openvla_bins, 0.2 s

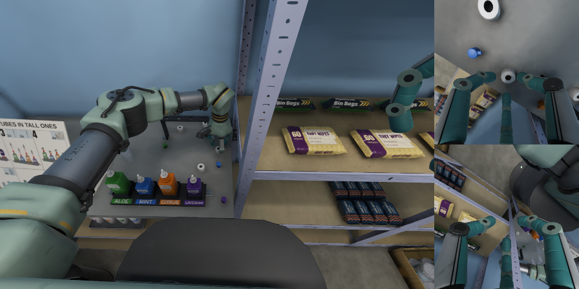R 227 -5 173, 0 65 76, -100 4 -3, 45, tips 0 -31 147, 26 15 146, -26 15 146. L 10 2 723, 0 65 76, -93 -28 24, 43, tips 0 29 147, 25 -15 147, -25 -15 146. Base. Camera 1443, 0 -65 -76

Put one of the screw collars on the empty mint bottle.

128 128 128 128 128 128 81 128 128 128 128 128 128 128 128 128 127 127 129 128 128 128 77 128 128 128 128 128 128 128 128 128 128 128 128
